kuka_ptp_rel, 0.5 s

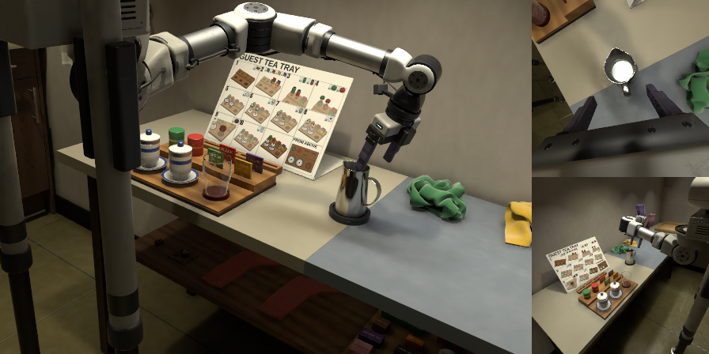R joints -1 101 100 83 85 99 -156, 709 -302 169, 7 32 -94, 97 -24 -1, 88. Torso joints 682. Base. Camera -326 -719 611, 75 51 -42, 59 -80 7

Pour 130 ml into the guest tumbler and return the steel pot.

PTP_REL {A1 1.61, A2 -0.29, A3 0.73, A4 -2.15, A5 0.05, A6 0.00, A7 -0.45}
